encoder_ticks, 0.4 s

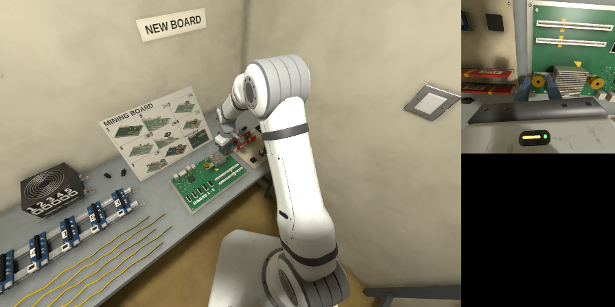R joints -32 38 101 0 40 152, 525 288 52, 0 1 -100, -86 51 0, 32. Torso joints 524. Base. Head 11 51. Camera -1 165 694, 62 12 -78, 20 -98 0
1688,2479,3202,2054,2507,3778,32,524,0,0,2048,2178,2626

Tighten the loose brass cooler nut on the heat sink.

1687,2479,3201,2052,2511,3159,31,524,0,0,2048,2177,2626
